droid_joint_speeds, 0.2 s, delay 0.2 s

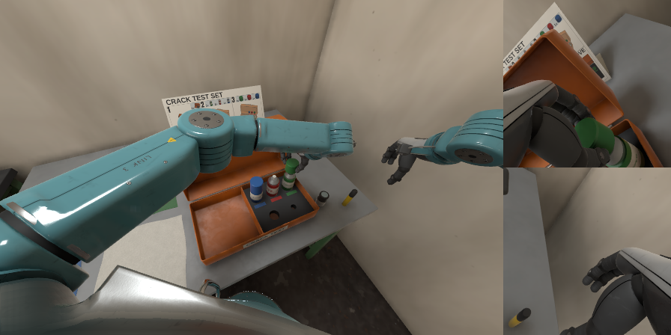R joints 110 59 -112 112 -121 62 -110, 530 -286 1042, 0 0 -100, 99 -12 0, 66, tips 15 6 124, 21 87 126, 4 88 125. L joints 88 -11 -97 59 52 -99 116, 548 -21 971, 1 3 -100, -69 -72 -3, 34, tips 17 -21 124, 22 -70 125, 5 -71 125. Torso joints 352. Base. Head 14 49. Camera 129 19 1406, 64 16 -75, 25 -97 0

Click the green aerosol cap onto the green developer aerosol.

[0.00, 0.00, 0.00, 0.01, 0.00, 0.00, 0.00, 0.30, 0.000, 0.000, 0.000, 0.000, 0.000, 0.000, 0.000, 0.000, 0.000, -0.05, 0.00, -0.02, 0.02, -0.03, 0.01, 0.04, 0.79, 0.000, 0.000, 0.000, 0.000, 0.000, 0.000, 0.000, 0.000, 0.000, 0.000, 0.000, 0.000, 0.00, 0.00, 0.00]
